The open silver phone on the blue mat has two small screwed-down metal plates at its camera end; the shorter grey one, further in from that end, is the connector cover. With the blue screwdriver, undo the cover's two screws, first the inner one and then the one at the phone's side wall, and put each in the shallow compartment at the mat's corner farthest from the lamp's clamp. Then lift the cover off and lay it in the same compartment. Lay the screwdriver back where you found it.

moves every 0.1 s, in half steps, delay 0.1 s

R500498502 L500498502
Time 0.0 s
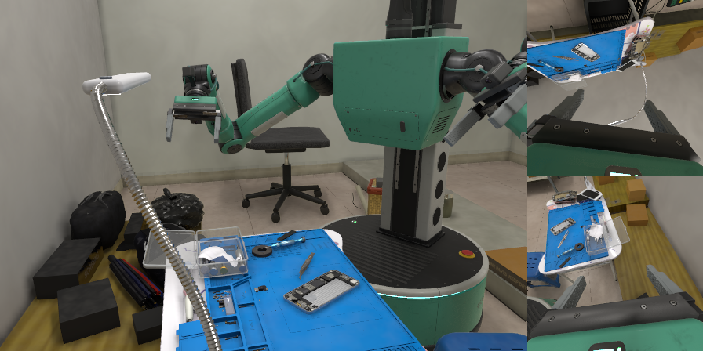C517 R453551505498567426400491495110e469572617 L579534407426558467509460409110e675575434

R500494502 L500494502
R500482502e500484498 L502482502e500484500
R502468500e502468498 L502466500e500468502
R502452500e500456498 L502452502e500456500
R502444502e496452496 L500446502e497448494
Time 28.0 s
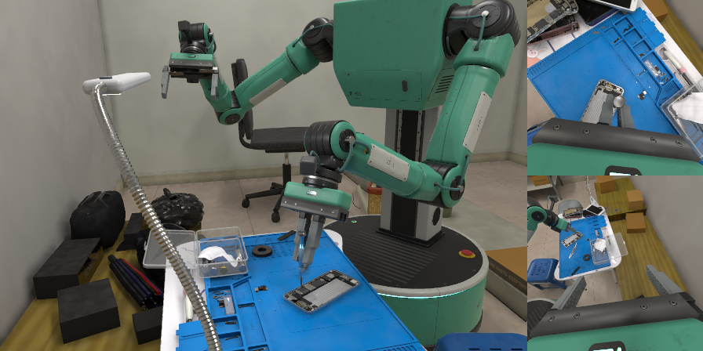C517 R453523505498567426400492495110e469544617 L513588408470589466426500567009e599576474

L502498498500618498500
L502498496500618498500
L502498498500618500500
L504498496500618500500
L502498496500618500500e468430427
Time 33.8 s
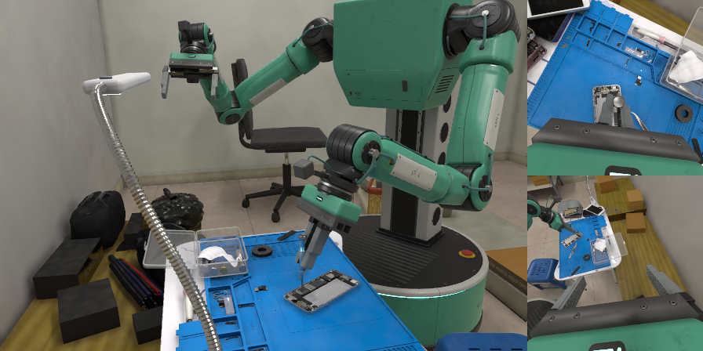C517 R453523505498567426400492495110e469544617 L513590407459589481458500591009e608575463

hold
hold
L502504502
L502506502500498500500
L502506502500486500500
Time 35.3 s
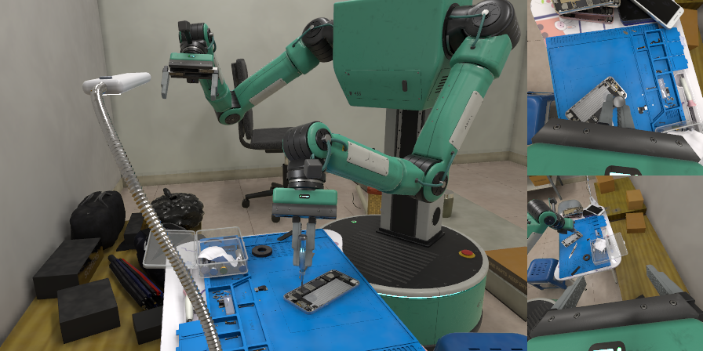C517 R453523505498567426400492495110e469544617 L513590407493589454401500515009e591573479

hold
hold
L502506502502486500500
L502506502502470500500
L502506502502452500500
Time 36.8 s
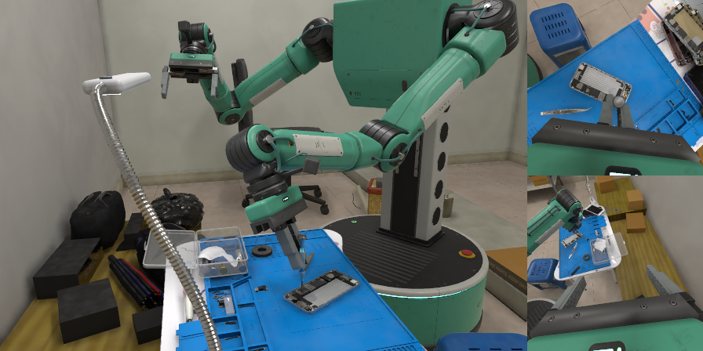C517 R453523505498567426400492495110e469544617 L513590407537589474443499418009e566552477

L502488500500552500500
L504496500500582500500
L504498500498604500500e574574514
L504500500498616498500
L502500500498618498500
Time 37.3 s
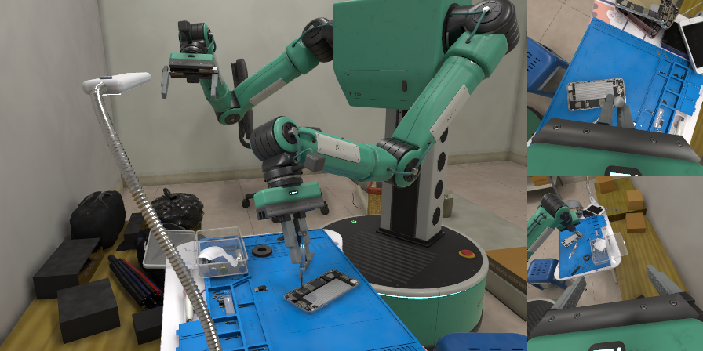C517 R453523505498567426400492495110e469544617 L513588407513589457405499469009e576564481

L502498500500618498500
L502498500500616500500e588536457
L502500500500618500500
L504500500498618500500
L502498498498618500500
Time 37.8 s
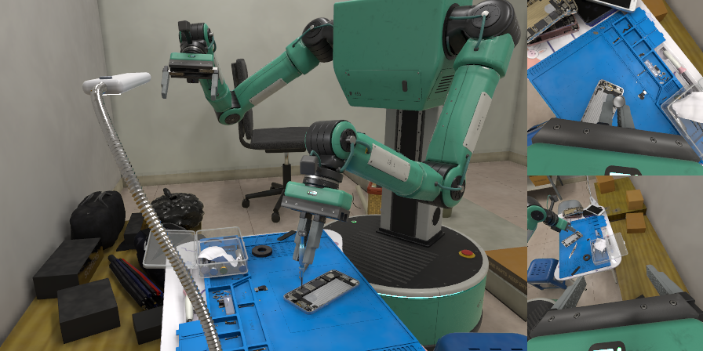C517 R453523505498567426400492495110e469544617 L513588408469589467427500568009e599576474

L502500498500618498500
L502500496500618498500
L504498496500618500500
L504496496500618500500e488440421
L502498498500616498500
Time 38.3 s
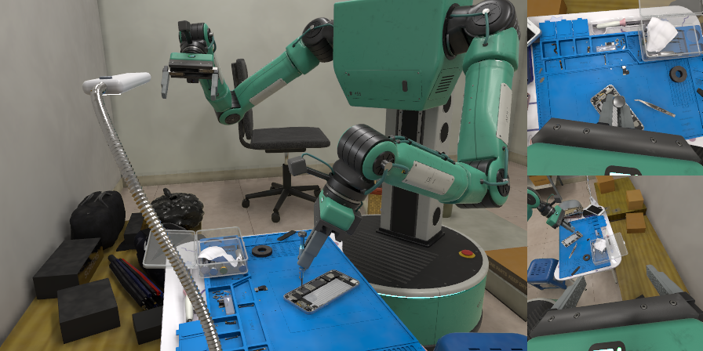C517 R453523505498567426400492495110e469544617 L514589407456589510523501597009e611569453

L500498498500616498500
L502498498498614500500
L502496498498596500500
L502498500498572500500
L502498500500542500500
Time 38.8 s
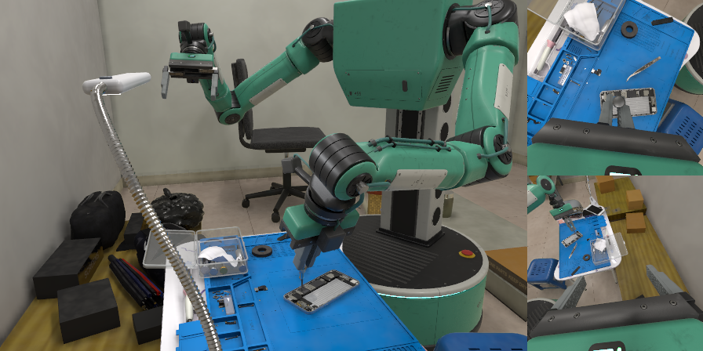C517 R453523505498567426400492495110e469544617 L514589407483589542593500538009e600550437

hold
hold
hold
L500500500
L500504500
L500504502
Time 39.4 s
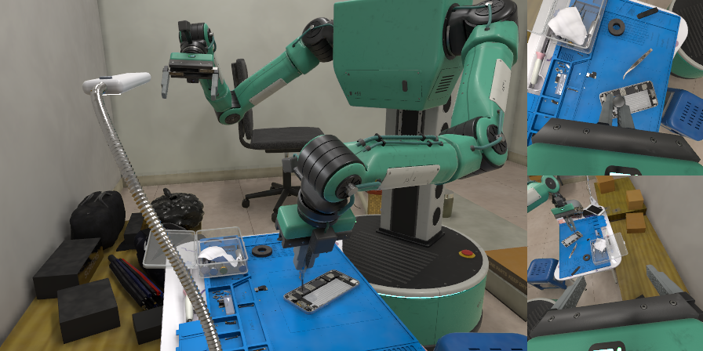C517 R453523505498567426400492495110e469544617 L514589406488589544597500526009e596546436

L502504502
L502506502
L502508502
hold
hold
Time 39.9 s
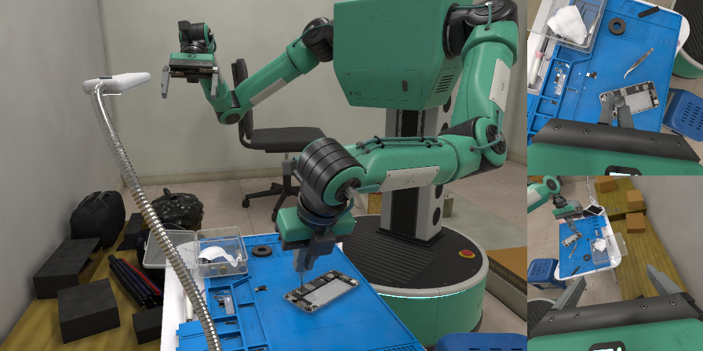C517 R453523505498567426400491495110e469544617 L514590407488589544597500526009e596546436

L504508502500488500500
L504508502500472500500
L504508502500456500500
L504508502500444500500
L504508502500434500500
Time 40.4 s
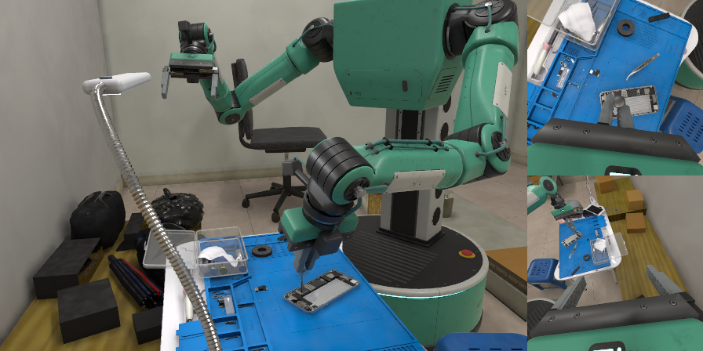C517 R453523505498567426400492495110e469544617 L514590407480589541591501542009e600550437

L504508502502426500500
L502508502502424498500e531556543
L502508502502424498500e523552548
L502508504502424500500
L502508502502424500500
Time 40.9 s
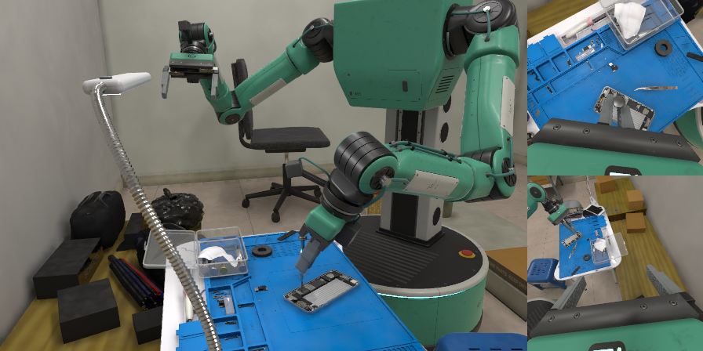C517 R453523505498567426400492495110e469544617 L514590407460589521548501588009e609564446

L502508502504428500500
L502508502504436500500
L502508502502448500500
L502508502502462500500
L502508502502480500500
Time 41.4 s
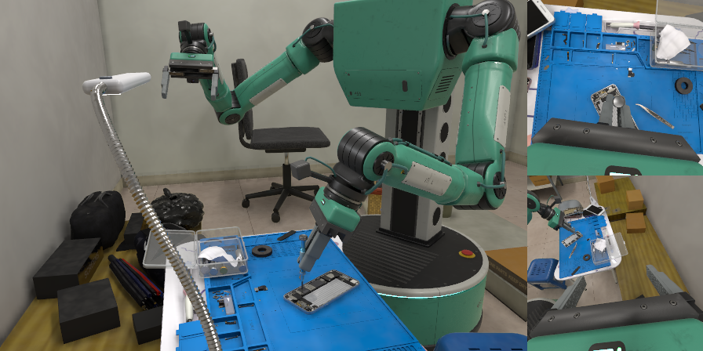C517 R453523505498567426400492495110e469544617 L514590407454589496491501600009e611572457

hold
L502508502502498498500
hold
hold
L502508502502488498500
L502508502502472498500
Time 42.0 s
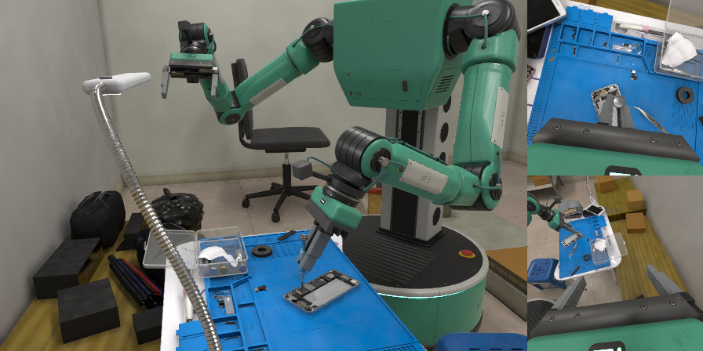C517 R453523505498567426400492495110e469544617 L514590407455589491482500598009e611573459

L500508502502456500500
L502508502502442500500
L502508502502432500500
L502508502502424500500
L502508502504422500500
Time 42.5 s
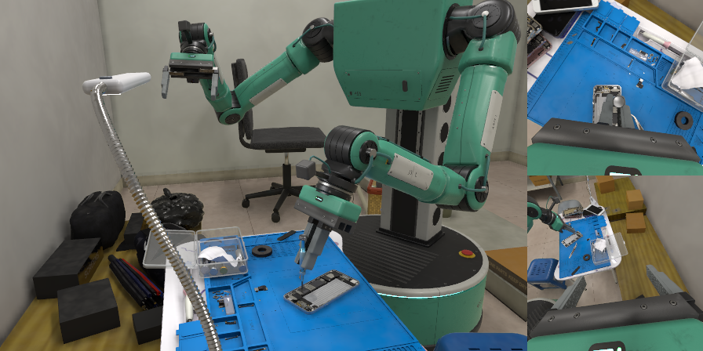C517 R453523505498567426400492495110e469544617 L514590407460589477450500587009e607576467

L502508502504422500500
L502508502502422500500
L500508502502422500500
L500508502502422502500
L502508502504422502500
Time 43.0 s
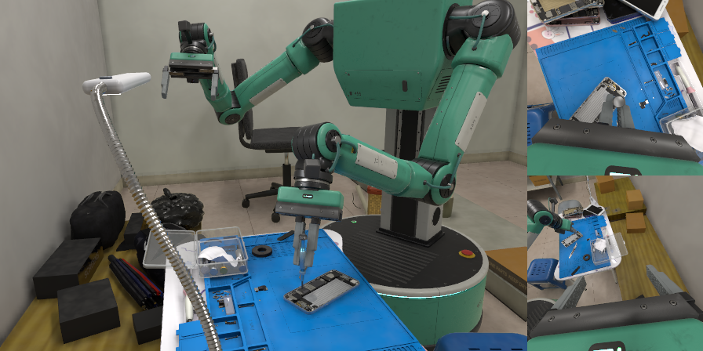C517 R453523505498567426400492495110e469544617 L513590407487589456404500529009e593574478

L502508500504422502500
L502508500504420500500
L502508500502420500500
L502508502502422502500e450452483
L502508502502428502500e463454470
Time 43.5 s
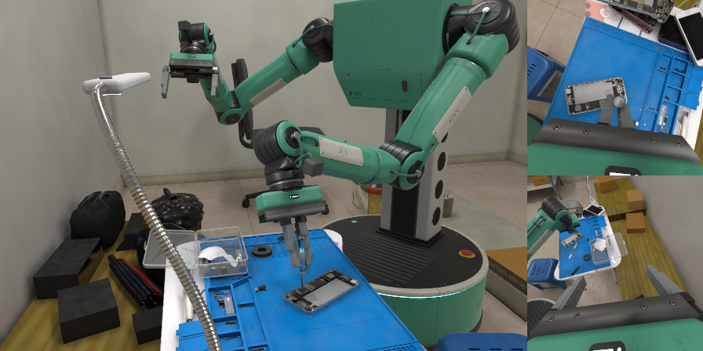C517 R453523505498567426400492495110e469544617 L513590407518589458408500460009e577564481

L502508500502434502500e465452469
L504508500502448502500
L504506502502462502500
L504498500500478502500
L502488500500496502500
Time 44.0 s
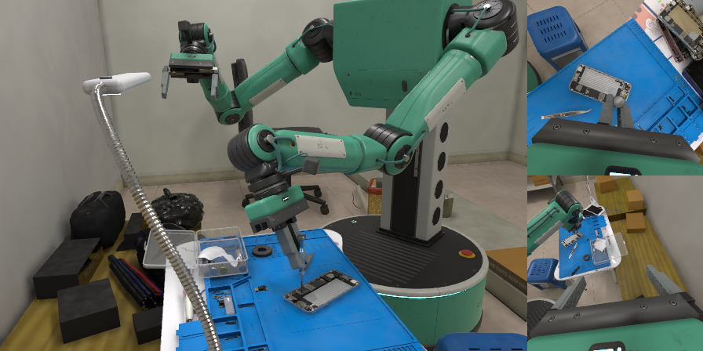C517 R453523505498567426400492495110e469544617 L513590407536589471438500422009e568553475

L502486500500524500500
L502488500500552500500
L504496500500582500500
L504498500498604500500
L504500500498616498500e590570497
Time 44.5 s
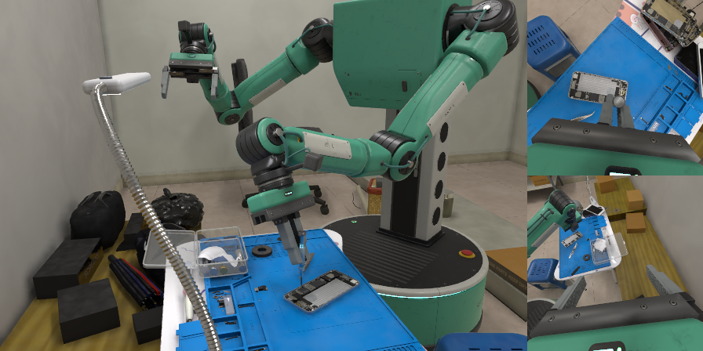C517 R453523505498567426400492495110e469544617 L513588407525589463418500442009e573560478

L502498500498616498500
L502498500500618498500
L502500500500618500500
L502500498498618500500e586518441
L502500498498618500500
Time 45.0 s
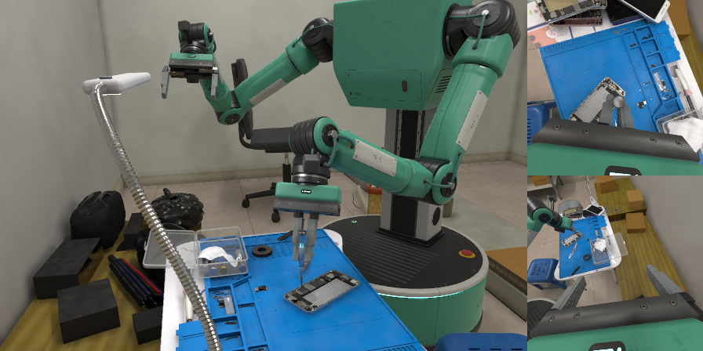C517 R453523505498567426400492495110e469544617 L513588407481589459409500542009e597574474

L504500498500618498500
L504498498500618500500
L502498498500616500500
L502498496500616500500
L502498496500618498500e482438425
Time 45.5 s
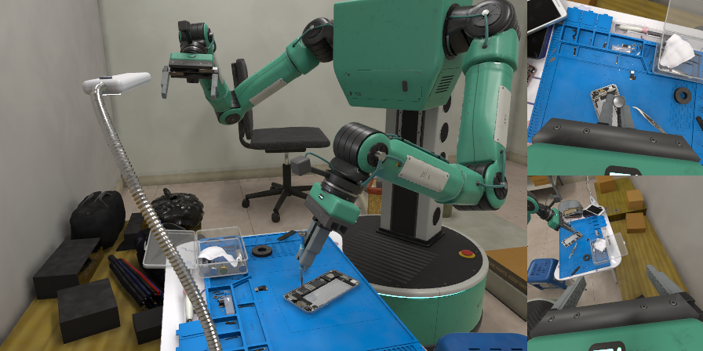C517 R453523505498567426400492495110e469544617 L513589408455589495491501600009e613571454

L502498496500618498500
L500496498500618500500
L502496496498614500500
L502498498498596500500
L502498500498572500500
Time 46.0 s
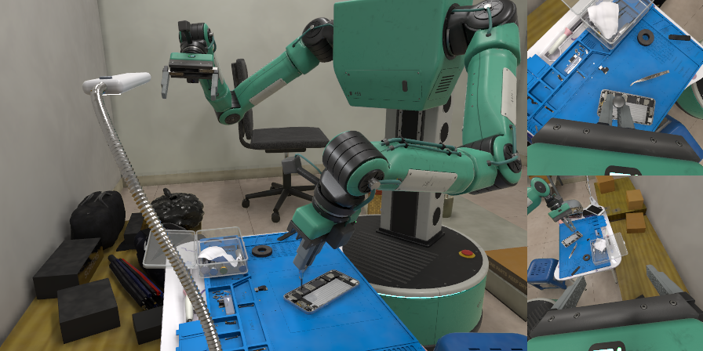C517 R453523505498567426400492495110e469544617 L513589407474589537582500557009e604553437

L502498500500540500500
L502498500500516500500
hold
hold
L502500500
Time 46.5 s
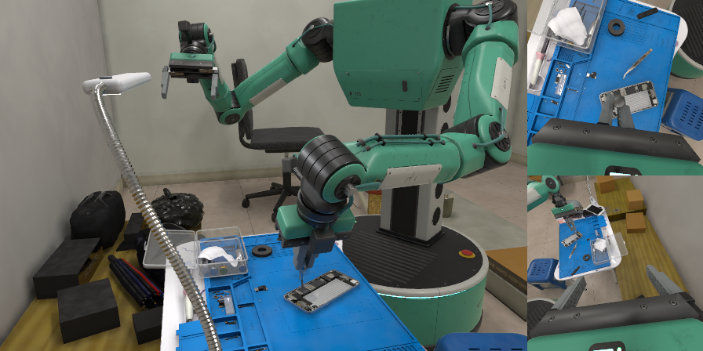C517 R453523505498567426400492495110e469544617 L514589407488589544597500526009e597545435

L502502500
L502504502
L500506502
L502506502
L502508502
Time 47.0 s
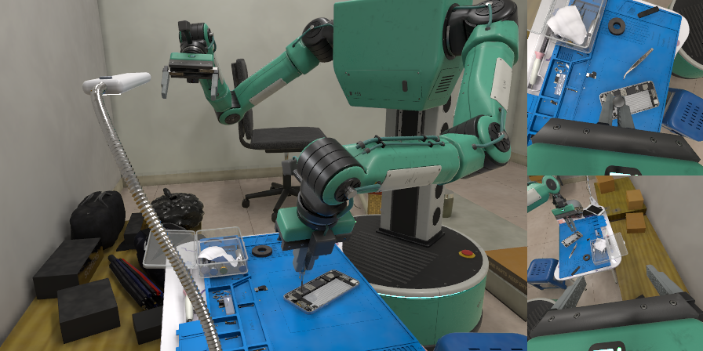C517 R453523505498567426400492495110e469544617 L514590407488589544597500526009e597545435

hold
hold
hold
L504508502500484500500
L504508502500466500500
L504508502500446500500
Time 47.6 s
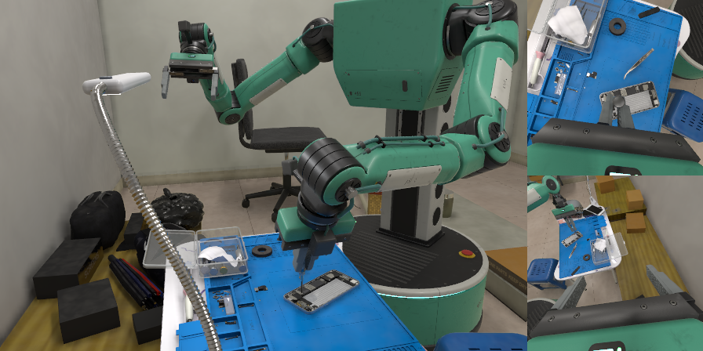C517 R453523505498567426400492495110e469544617 L513590407486589543596500530009e598546435

L504508502500430498500
L504508502502418500500
L504508502502410500500
L502508502502406500500e538564552
L502508504502406500500e524560558
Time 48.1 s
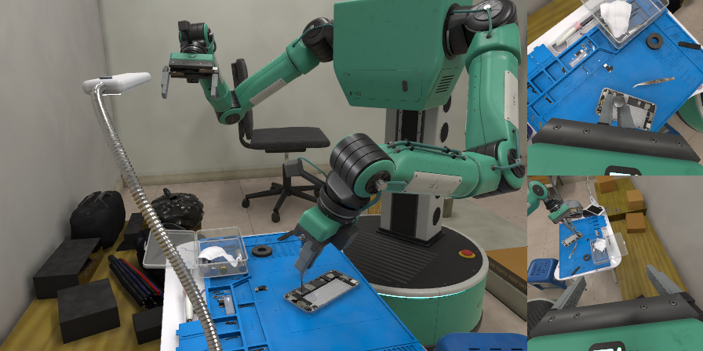C517 R453523505498567426400492495110e469544617 L514590407463589527560501580009e610560441

L502508504504406500500e514552561
L502508502504406500500e502544562
L502508502502406500500
L502508502502404500500
L502508502502404500500
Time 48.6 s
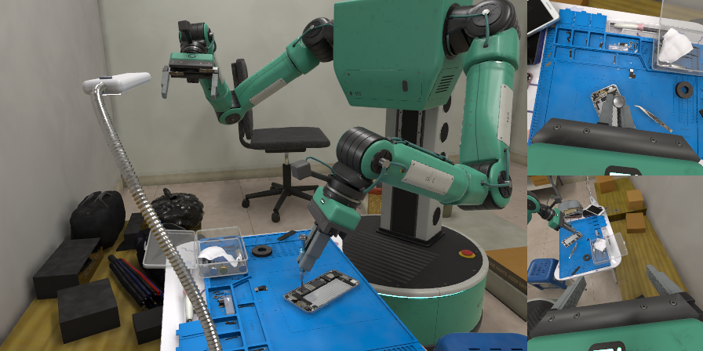C517 R453523505498567426400492495110e469544617 L514590407455589491481501598009e613572456

L500508502504406500500
L500508502504406500500
L502508502502406500500
L502508502502406500500
L502508502502406500500
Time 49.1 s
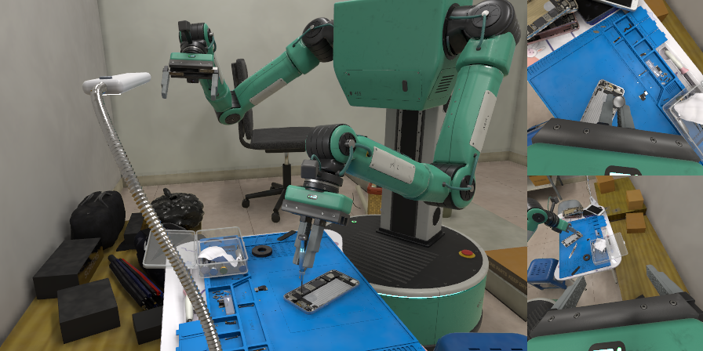C517 R453523505498567426400492495110e469544617 L513590407476589461415500552009e601575471

L502508502504406502500
L502508502504404502500
L502508502504404502500
L502508502502406500500
L502508502502412502500
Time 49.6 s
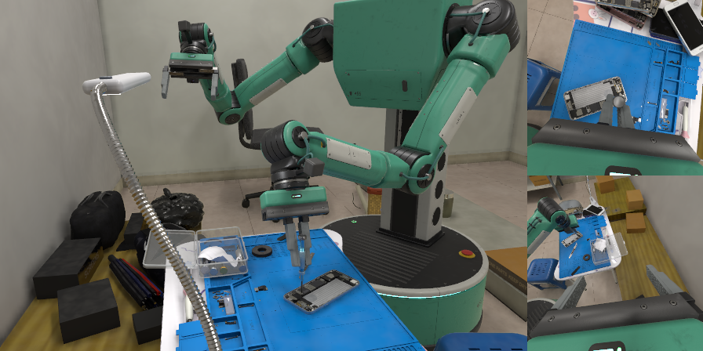C517 R453523505498567426400492495110e469544617 L513590407513589456404500471009e581567479

L502508502502422502500
L504508502502438502500
L504506502502454502500
L504498502502474502500
L502488500502494500500
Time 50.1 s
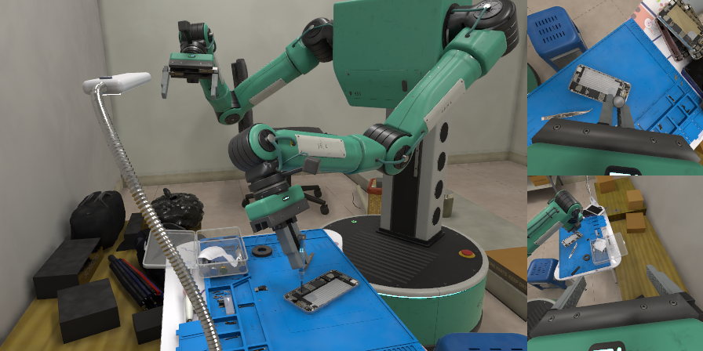C517 R453523505498567426400492495110e469544617 L513590407536589472439499421009e568554476

L502486500500524500500
L502488500498552500500e533538507
L504496500500582500500e559562510
L504498498500604500500
L504500500500614500500
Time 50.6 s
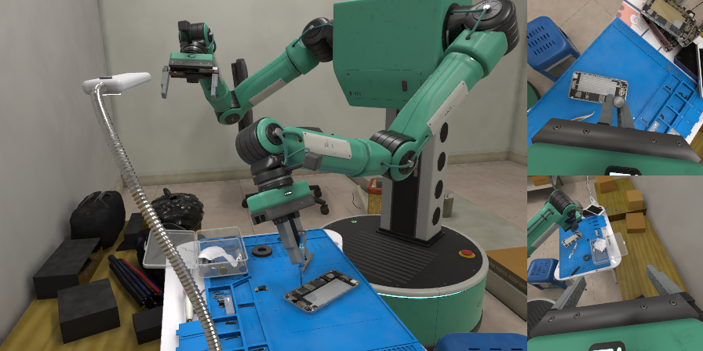C517 R453523505498567426400492495110e469544617 L513588407526589463418500442009e574560477

L502498502498616498500
L502498500498618498500e593546468
L502500500498618500500
L504500498500618500500
L502500500500618500500
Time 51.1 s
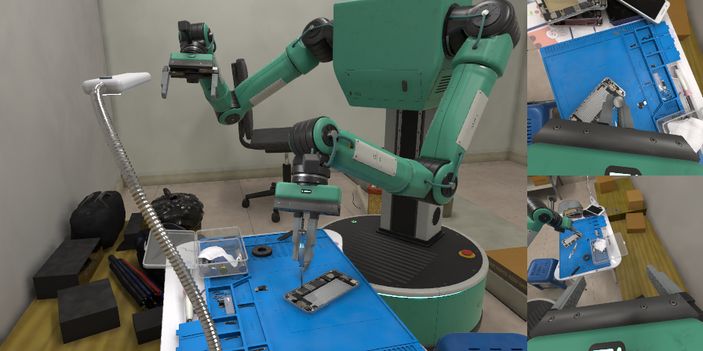C517 R453523505498567426400492495110e469544617 L513588407481589459409500542009e597574473

L502500498500618500500
L502500498500618500500
L502498496500616500500
L504498496500616500500
L502498496500618500500
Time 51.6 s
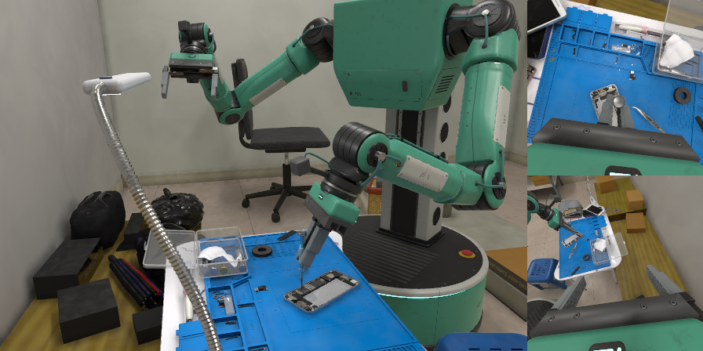C517 R453523505498567426400492495110e469544617 L513589408456589491481500598009e612571455

L502498496498618498500e465430431
L500496498498618500500
L502498500498614500500
L502498498498596500500
L502498498498572500500
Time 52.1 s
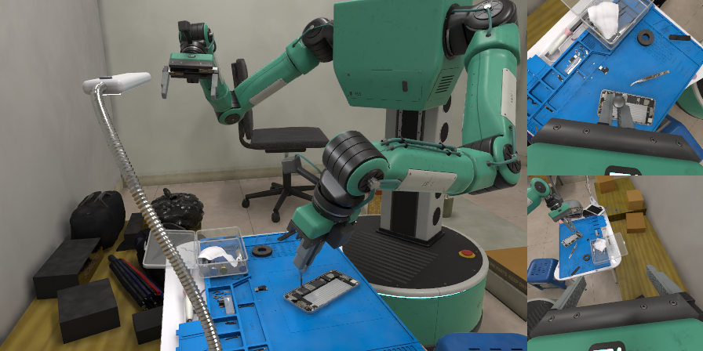C517 R453523505498567426400492495110e469544617 L513589407474589537582500557009e604553438

L502496500500542500500
hold
hold
L502498500
hold
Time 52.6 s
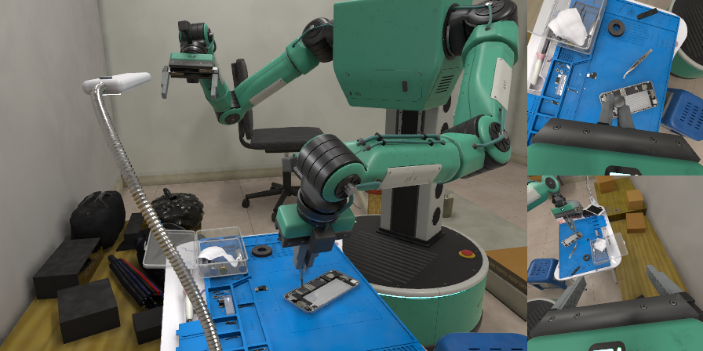C517 R453523505498567426400492495110e469544617 L514589407488589544597500526009e597545435

L502502500
L502504500
L502506500
L502504500
L502506502
L502508502498498500500
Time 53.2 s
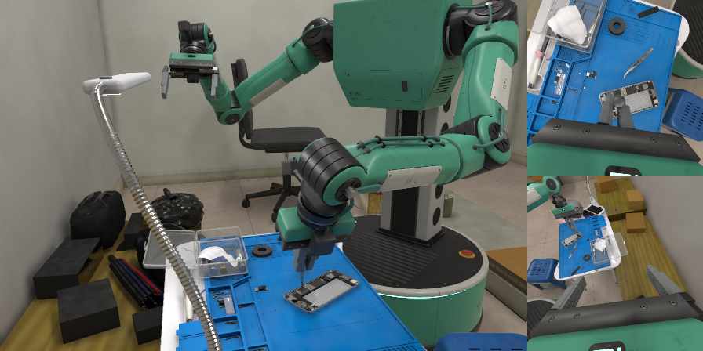C517 R453523505498567426400492495110e469544617 L514590406488589544597500526009e597545435

L502508502500486500500
L504508502500470500500
L504508504500450500500
L502508504500436500500
L502508504502424500500
